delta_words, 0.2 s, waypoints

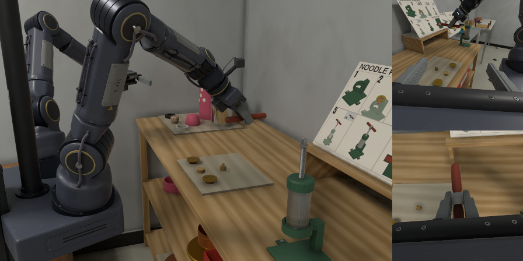R 146 295 1074, 62 74 26, 38 0 -93, 20. L -227 261 1418, 66 13 -74, -75 5 -66, 110. Base. Camera 546, 0 30 96, 100 0 0

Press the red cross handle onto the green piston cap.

R right 19 up 34 near 90 cw 30 close 19 L right 0 tipaway 0 B500500500
